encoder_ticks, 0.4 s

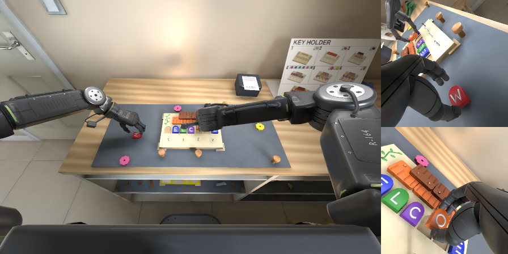R joints 84 29 -108 113 36 -73 98, 500 -38 64, 4 1 -100, 100 3 4, 31, tips 13 19 104, 19 62 105, 4 62 105, -8 36 47, -18 35 43. L joints 87 59 -112 90 129 -53 -82, 479 244 47, 0 0 -100, 5 100 0, 44, tips 13 -11 104, 20 -68 105, 6 -68 105, -8 -34 55, -18 -32 50. Torso joints 725. Base. Head 0 54. Camera 128 2 565, 59 0 -81, 0 -100 0
3008,2373,820,3332,2453,1212,3159,31,13,19,104,19,62,105,4,62,105,-8,36,47,-18,35,43,3041,2714,776,3077,3517,1444,1112,44,13,-11,104,20,-68,105,6,-68,105,-8,-34,55,-18,-32,50,725,0,0,2048,2049,2662

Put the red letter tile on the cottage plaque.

3030,2337,770,3310,2452,1210,3224,16,13,40,98,18,50,102,5,50,101,-8,35,47,-18,34,43,3044,2714,774,3078,3514,1443,1115,44,12,-11,104,20,-68,105,6,-68,105,-8,-34,56,-18,-33,49,724,0,0,2048,2049,2662
